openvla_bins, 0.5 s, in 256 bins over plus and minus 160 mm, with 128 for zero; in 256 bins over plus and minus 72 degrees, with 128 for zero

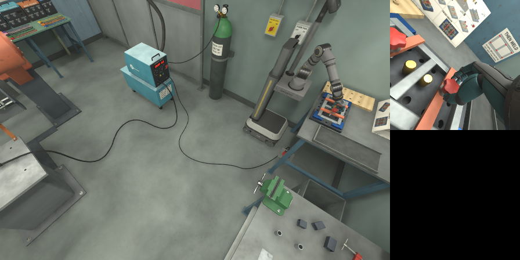R 1174 -171 1359, 4 56 83, 76 52 -39, 34, tips 12 16 104, 18 62 106, 3 62 105. Base. Camera 1325, -2 -56 -83

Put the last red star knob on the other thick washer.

128 128 128 128 128 128 160 126 106 131 129 145 130 128 140 129 128 128 128
